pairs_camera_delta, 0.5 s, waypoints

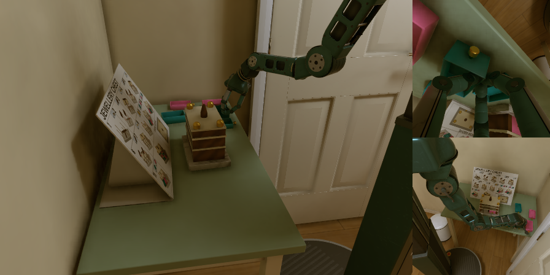R 78 -108 1199, -39 87 31, 36 46 -81, 0, tips 0 -10 152, 5 3 151, -6 3 150. Base. Camera 1331, -1 -87 -49

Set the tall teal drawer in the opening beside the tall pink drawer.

position x=-1 y=-24 z=-13 grip=+44 thumb thumb_x=+0 thumb_y=+34 thumb_z=-25 index index_x=-35 index_y=-20 index_z=-37 middle middle_x=+34 middle_y=-20 middle_z=-35 | base forward=+0 left=+0 turn_left=+0.0
